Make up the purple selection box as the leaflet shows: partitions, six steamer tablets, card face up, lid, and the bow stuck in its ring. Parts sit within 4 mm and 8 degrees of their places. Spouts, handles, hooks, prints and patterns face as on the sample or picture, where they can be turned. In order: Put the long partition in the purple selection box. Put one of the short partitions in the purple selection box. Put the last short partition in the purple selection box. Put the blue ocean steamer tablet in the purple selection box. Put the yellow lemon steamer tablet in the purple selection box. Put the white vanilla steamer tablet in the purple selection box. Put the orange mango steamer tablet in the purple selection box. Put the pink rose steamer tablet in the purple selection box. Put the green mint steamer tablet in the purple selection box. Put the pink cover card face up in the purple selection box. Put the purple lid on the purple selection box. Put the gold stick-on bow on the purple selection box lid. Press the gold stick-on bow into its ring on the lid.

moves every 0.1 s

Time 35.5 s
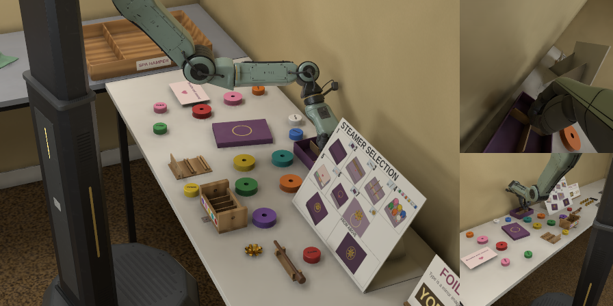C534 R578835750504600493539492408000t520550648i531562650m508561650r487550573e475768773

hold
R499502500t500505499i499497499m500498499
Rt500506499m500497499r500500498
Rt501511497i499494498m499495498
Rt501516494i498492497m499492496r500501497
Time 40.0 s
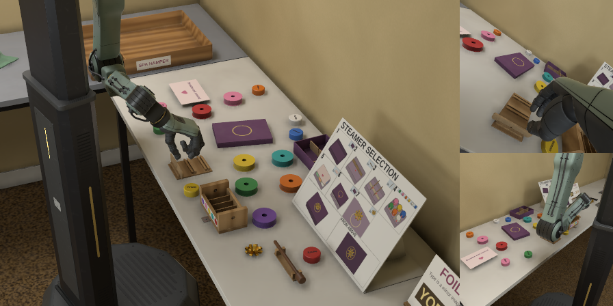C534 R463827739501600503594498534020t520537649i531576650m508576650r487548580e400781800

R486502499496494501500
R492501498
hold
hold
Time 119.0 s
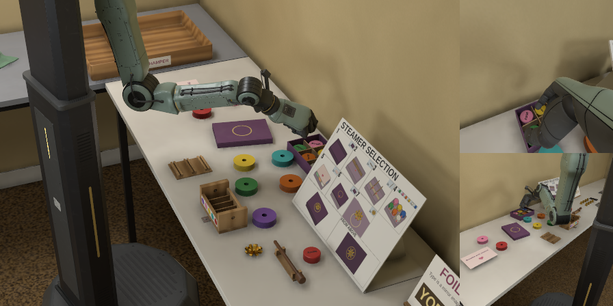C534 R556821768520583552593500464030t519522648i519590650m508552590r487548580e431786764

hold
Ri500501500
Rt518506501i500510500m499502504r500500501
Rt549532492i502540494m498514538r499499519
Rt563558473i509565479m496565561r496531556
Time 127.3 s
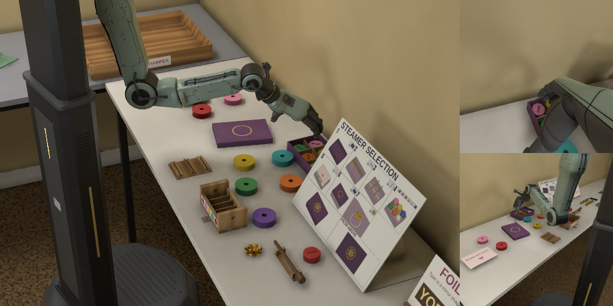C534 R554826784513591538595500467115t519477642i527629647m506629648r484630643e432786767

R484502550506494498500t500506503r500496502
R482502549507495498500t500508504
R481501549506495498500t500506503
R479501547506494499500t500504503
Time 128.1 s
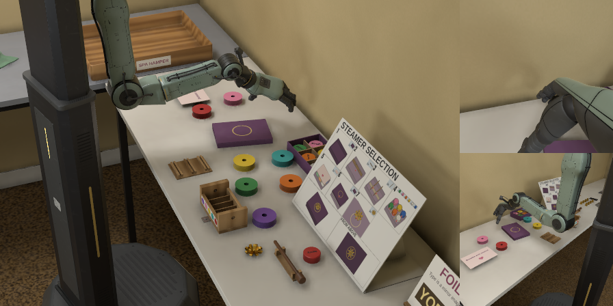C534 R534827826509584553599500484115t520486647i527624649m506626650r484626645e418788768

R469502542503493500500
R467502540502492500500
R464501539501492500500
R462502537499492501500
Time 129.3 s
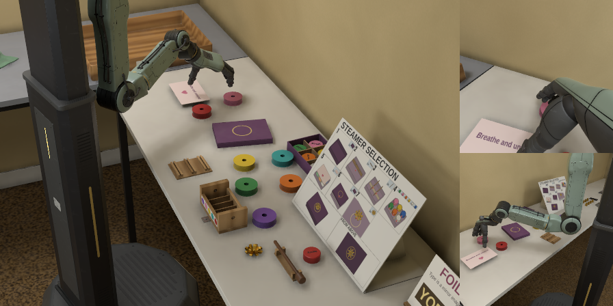C534 R478829864494595529597499523115t520487648i527624649m506626650r484626645e411788762

R459502506486491498500
R465502503488492497500
R474501501490493498500
R484500500493496499500
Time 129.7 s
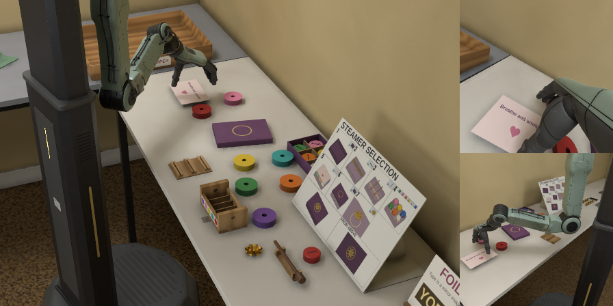C534 R464830865497599512594499533115t520487648i527624649m506626650r484626645e413788762

R491500500496498500500
hold
hold
hold
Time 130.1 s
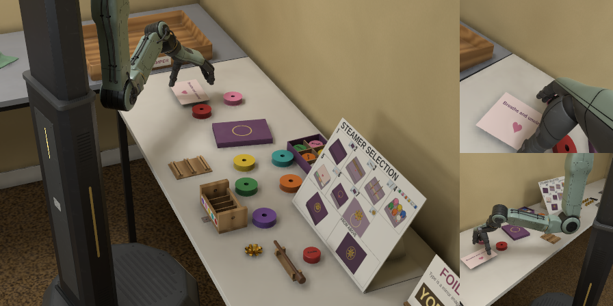C534 R463830865496599510594500534115t520487648i527624649m506626650r484626645e414788763

hold
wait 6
R499504502
R498509506
R497515511500499500500
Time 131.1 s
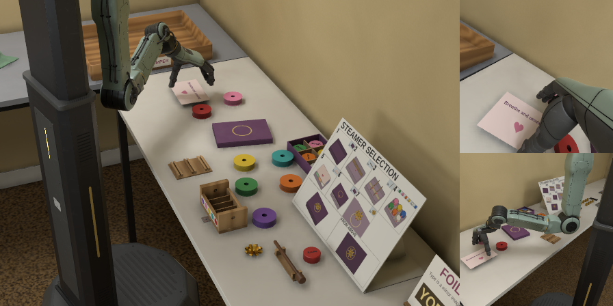C534 R462832866496599510594500534115t520487648i527624649m506626650r484626645e414788764

R496520513
R496522511
R498520507
R499516503
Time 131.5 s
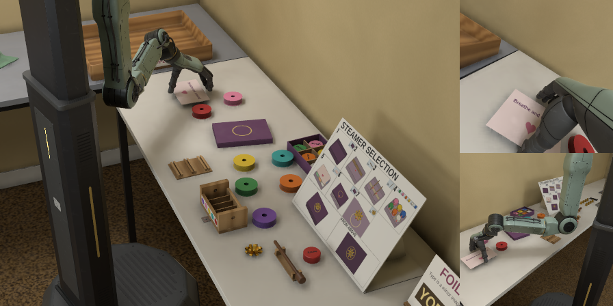C534 R461841870496599510594500535115t520487648i527624649m506626650r484626645e415788767

R499511500
R500505499
hold
hold
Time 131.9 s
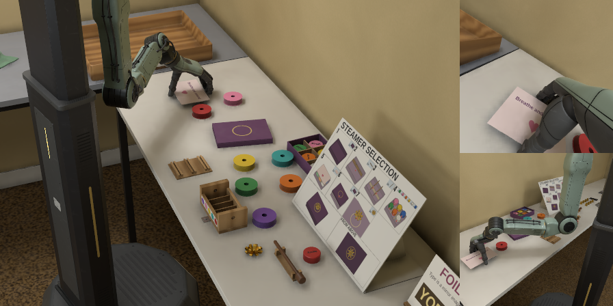C534 R461844871497599510594500535115t520487648i527624649m506625650r484626645e415788767

Rt499506501i500498500m499498500r500499500
Rt499509501i500495500m499495500r500495500
Ri500496500m499494500
Rt500501500i501504499m500494500r500495500
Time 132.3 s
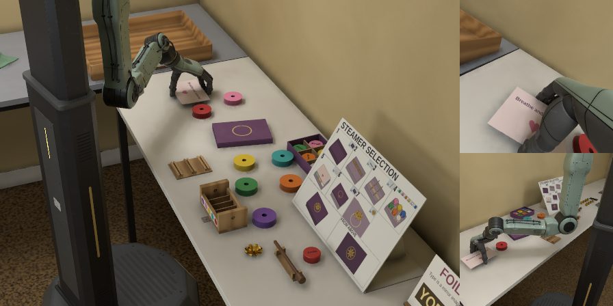C534 R461844871497599510594500535109t519492648i527618651m505622649r484622645e415788767

Rm500494501r500495500
Rt500506501i500503499m500499500r500495500
Rt500509502i500499501m500498501
Rt500513502i500495501m500497501
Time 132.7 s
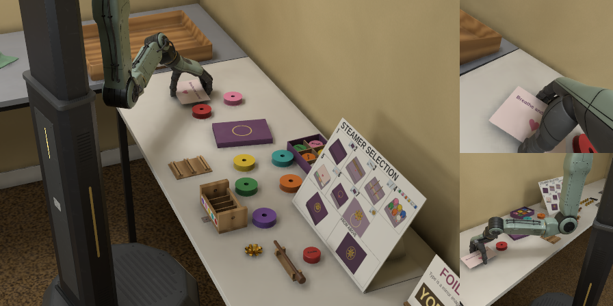C534 R461844870497599510594500535107t520495649i527622650m505621649r484619645e415788767

Rt500512502r500497501
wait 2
Ri500498501r500498500
R499502500
hold
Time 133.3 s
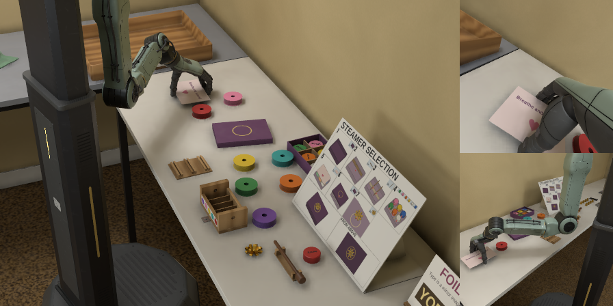C534 R461843871497599510594499535106t520496649i527621651m505620650r484619645e415788767

hold
hold
R500498500
R500493500
R500487500
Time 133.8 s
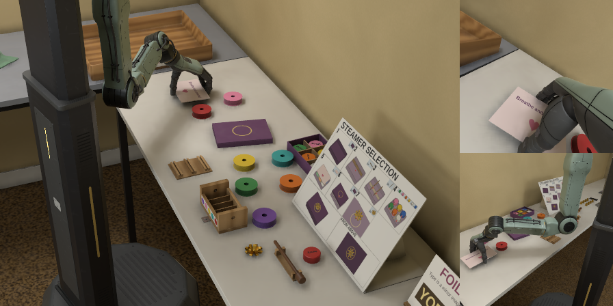C534 R461842870496599510594500535105t520496649i527621651m505620650r484619645e415788767

R502483499
R508479492
R516477484
R525484474
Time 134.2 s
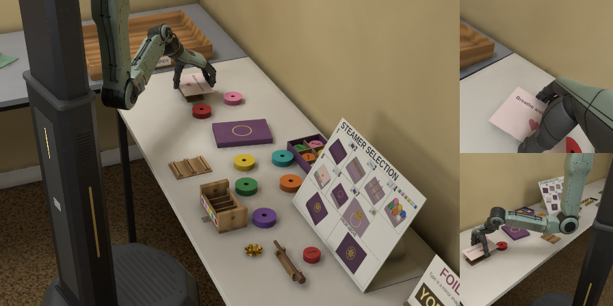C534 R466832866496599510594500535105t520496649i527621651m505620650r484619645e414788765

R533493466500499500500
R536497462
R537497462
R536498462
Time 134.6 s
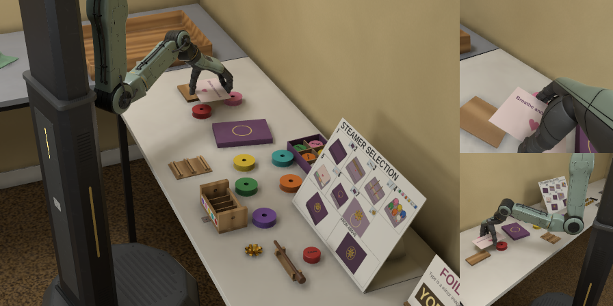C534 R482831849495599510593501536105t520496649i527621651m505620650r484619645e409787759

R536498462t498510501i499497501r501497501
R536498462499499499500
R537497463
R537497463
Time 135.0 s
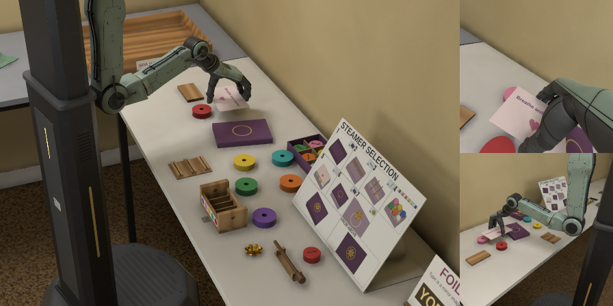C534 R498830833495599510593501537105t519496649i527621650m505620650r484619645e406787760

R537497462
R536498462
R536498462500499500500
R536497463
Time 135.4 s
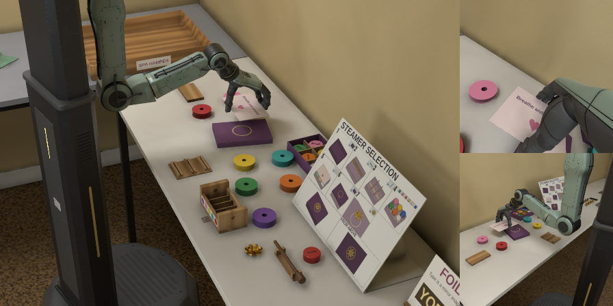C534 R514829816495599511592501539105t519496649i527621650m505620650r484619645e410788765

R536497463
R536498463
R537497462499500499500
R537497462
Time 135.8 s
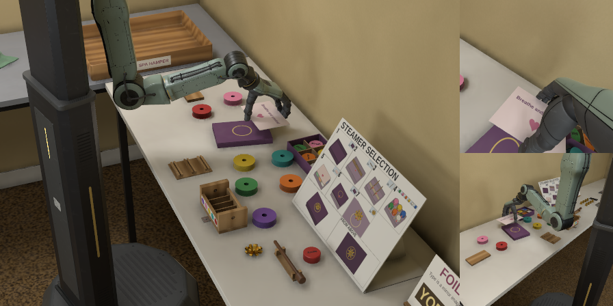C534 R530828799495599511592500539105t519496649i527621650m505620650r484619645e421788768

R536497462t500510501i500496501m500497500r500498500
R536497463499499500500
R537497463
R537497463
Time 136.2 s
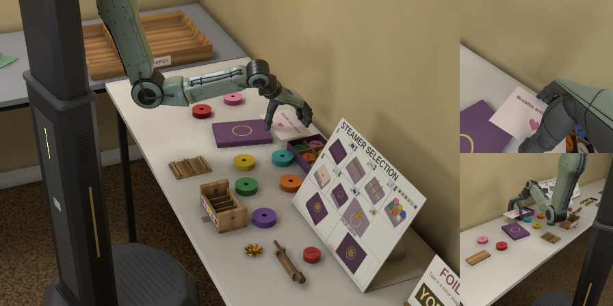C534 R546827783495599510592501540105t519496649i527621650m505620650r484619645e437785766

R536497462
R535497462
R535497464500500499500
R531497468500499499500
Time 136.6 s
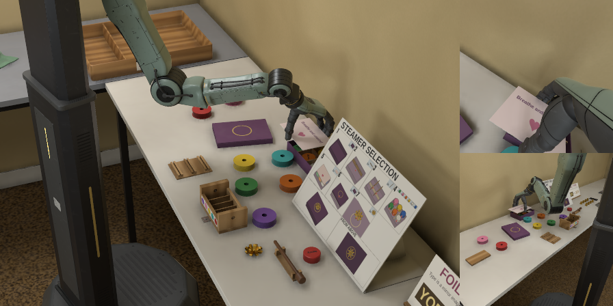C534 R562826767495599511591500540105t519496649i527621650m505620650r484619645e453780761

R525498473
R518498481
R511498489
R505499495
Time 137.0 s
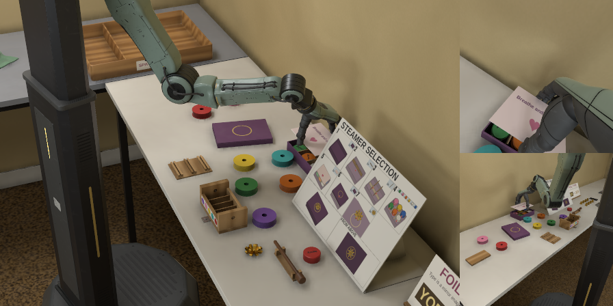C534 R569825759495599510591500541105t519496649i527621650m505620650r484619645e462775756

hold
hold
hold
R499501501498500499500
R499503501496500498500
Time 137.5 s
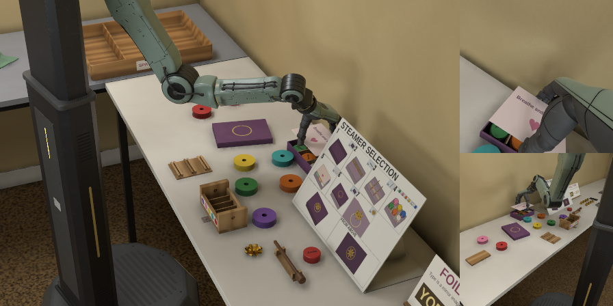C534 R569825759496600509591500541105t519496649i527621650m505620650r484619645e462776756

R499505501495500498500
R499506502495499497500
R498506502494499497500
R498507501494499497500
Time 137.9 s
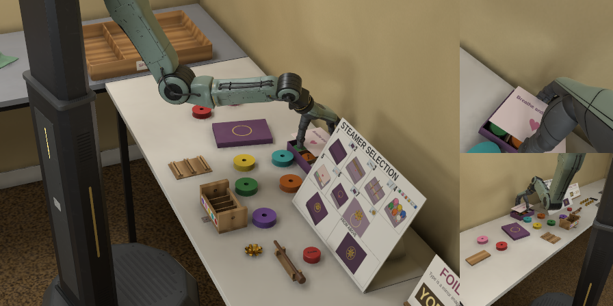C534 R569828760500600501591500542105t519496649i527621650m505620650r484619645e459777758

R498507501494499497500
R499506501495500497500
R499507501497500498500
R500507500
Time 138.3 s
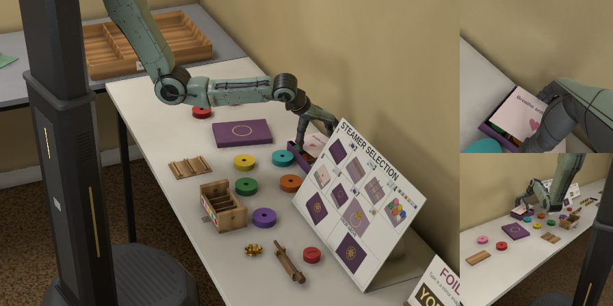C534 R568831760504600494591499542105t519496649i527621650m505620650r484619645e456779760

R500507500
R500506500t501508501i501497501m500498500
R500504500t500503500i500499500m500499500r500499500
Rt500499500i499500500m500501500r500501500
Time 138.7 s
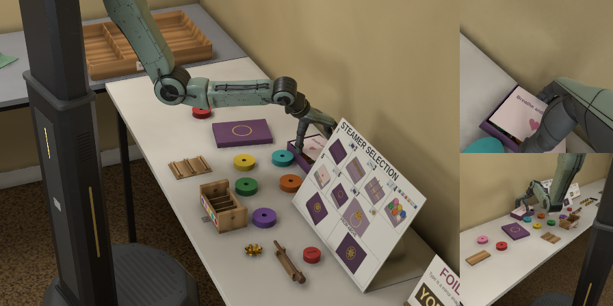C534 R568833760504600494591499542106t520496649i527621650m505620650r484619645e456779760

Ri499501500
Rt499500500r500502500
Ri500502499m500502500r500502500
Rt500496500i501505498m500504500r500504500
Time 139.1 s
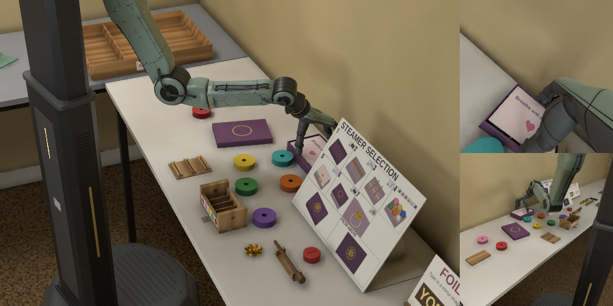C534 R568833759504600494591499542107t519495648i526620651m505621650r484621645e456779760

Rt500492499i501509496m500505499r500506500
Ri501508497m500503500r500504500
hold
Ri500504499
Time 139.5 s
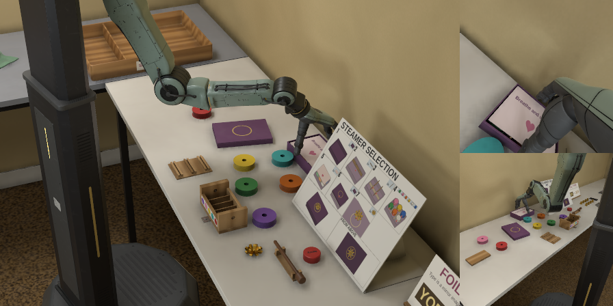C534 R568833759504600494591499542115t519487647i527622650m505626650r484626645e456779760

Ri500503499
hold
hold
R500494500
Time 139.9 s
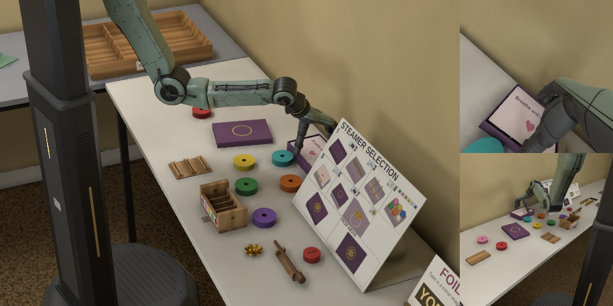C534 R568833759504600494591499542115t519487647i527625649m505626650r484626645e456779760

R499486501t500498499i500502499m500502499r500502499
R496477503500498500500t500494497i500506497m500506497r500506497
R492473505502494501500t500491495i500509495m500509495r500509495
R485482510504489503500t500489494i500510494m500510494r500510494
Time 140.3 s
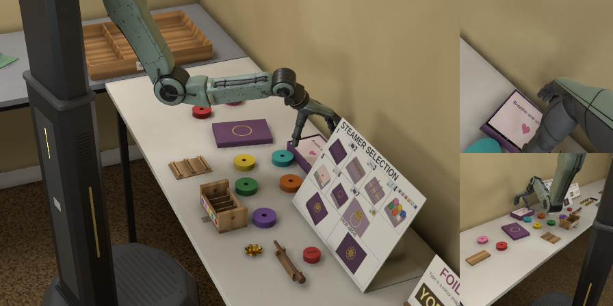C534 R567825761504600495589499546115t519482645i527630646m505631647r484631643e456779760

R479495515506485504500t500493495
R476502517506483505500
R475504518506482505500m500501499
R475504519505482505500
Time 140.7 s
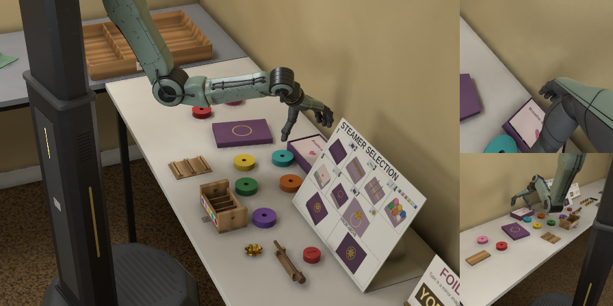C534 R557824768498600503575499566115t519475640i527637642m505638643r484638638e455779759

R474505519505482505500
R474505519504482505500
R474505519503481505500
R473504520502481504500
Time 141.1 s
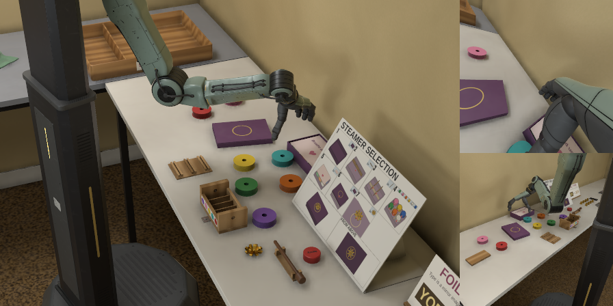C534 R545825776491599507554500584115t519475640i527637642m505638643r484638638e454780760

R473504521501481502500
R472505522500481501500
R472504521500481501500
R472504521500481500500
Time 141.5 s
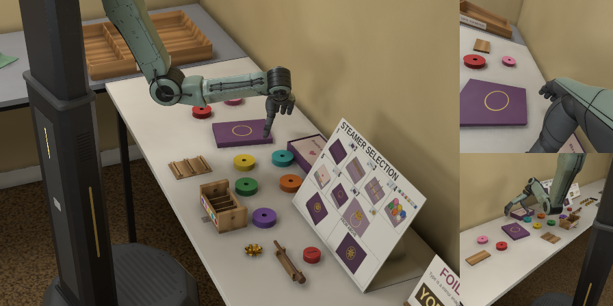C534 R533827785488599503528500596115t519475640i527637642m505638643r484638638e452781763

R473504520500481498500
R473504520500482497500
R473504520500483497500
R476503517500484497500
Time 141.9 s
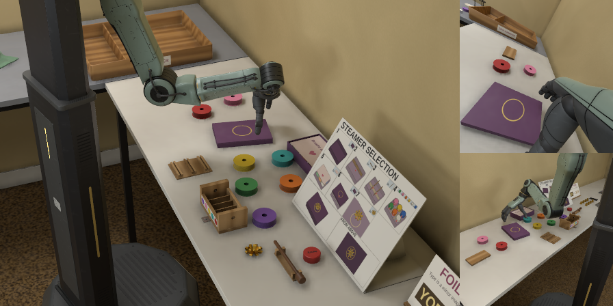C534 R521829794492600500500500600115t519475640i527637642m505638643r484638638e446783766

R480503514500487498500
R487502510501491498500
R491502506501494499500
R496501503
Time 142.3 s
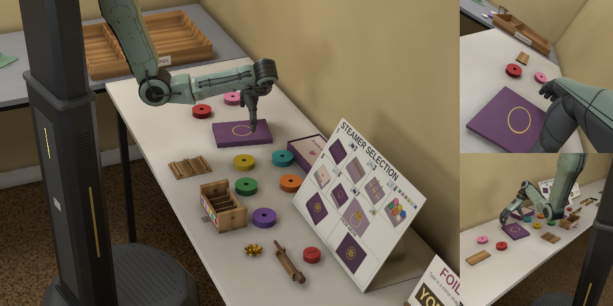C534 R514830799496600499485500599115t519475640i527637642m505638643r484638638e442784768

hold
R500500500500500500500
hold
hold
R497503499
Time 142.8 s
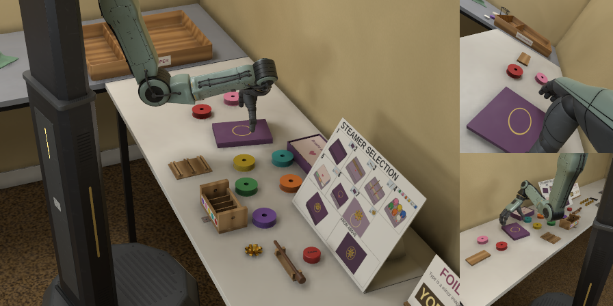C534 R514830799496600499484500599115t519475640i527637642m505638643r484638638e442784768

R493507498
R488514498
R485519498500500501500
R489521498
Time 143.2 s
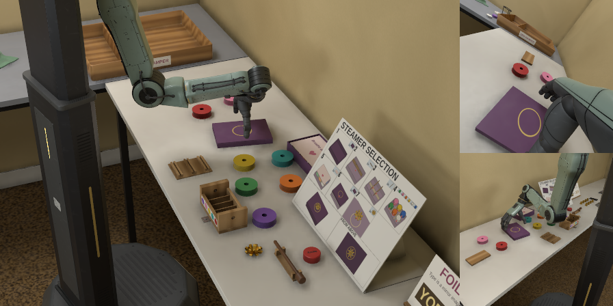C534 R509837798495600499484500599115t519475640i527637642m505638643r484638638e437785768

R495521499
R499517500
R500512500
R500506500
